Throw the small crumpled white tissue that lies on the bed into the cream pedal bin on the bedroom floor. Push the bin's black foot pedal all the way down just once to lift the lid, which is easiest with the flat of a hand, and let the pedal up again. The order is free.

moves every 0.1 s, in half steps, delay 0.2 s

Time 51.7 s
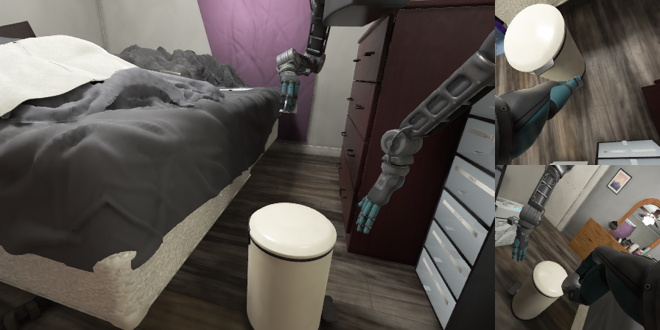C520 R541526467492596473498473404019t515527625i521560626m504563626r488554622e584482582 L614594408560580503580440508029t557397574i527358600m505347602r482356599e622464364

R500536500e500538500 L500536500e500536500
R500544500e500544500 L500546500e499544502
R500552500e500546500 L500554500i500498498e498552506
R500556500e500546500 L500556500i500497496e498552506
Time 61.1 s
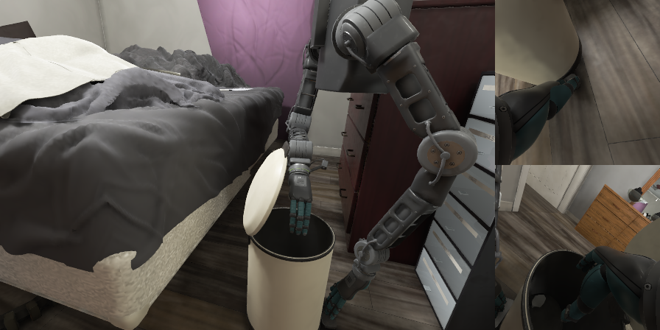C520 R545597404497598483487482402096t515489623i521602625m504604625r487603622e558551528 L600676401549587502587451501030t556397574i527357597m504347602r483357600e613536378

R496452602495494503500e504492604
R493460605497496503500
R496470608497496503500
R494478609497496503500
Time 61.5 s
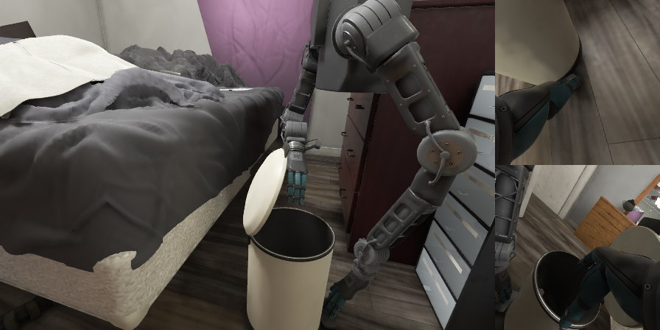C520 R544586424495597478492478403096t515487623i521602625m504606625r487606621e557550550 L600676401549587502587451502030t556397574i527357597m504347602r483357600e613536378

R492486613497496503500 L501506498
R493492611497496503500 L501498498
R496496604497496503500 L503486499m494511510
R497498594497496501500 L507474498
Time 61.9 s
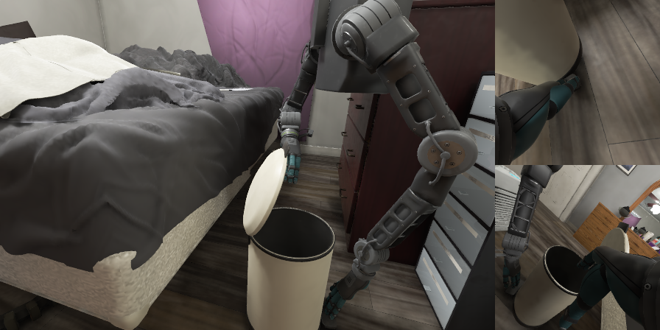C520 R542581447493597476495475403096t515487623i521602625m504606625r487606621e558541574 L600676401549587501587451500029t556397574i527357597m502349604r483357600e613536376

R499500575497496501500 L504466499m498505504e488480458
R498502558 L502462501m500502502e496476461
R498504531 L502454501m501500500e506470462
L509446499m502497498e514462463
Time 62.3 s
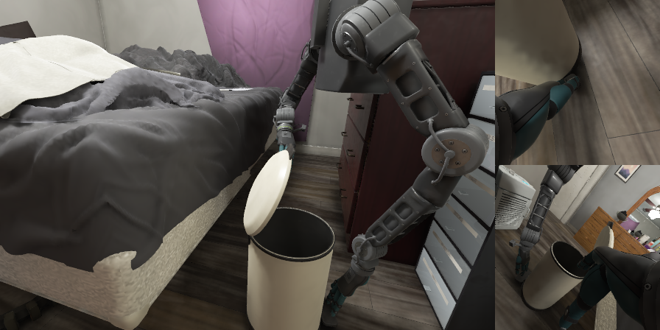C520 R541581464492596473497473404096t515487623i521602625m504606625r487606621e560528589 L600670401553585501585447501024t556397574i527357597m497359614r483357600e612532369

R501502498 L518438497m506489490e521454463
L528436497m506489489e526450466
R500500500500500500500 L532446500e526454477
L531460502m502496496e523464487
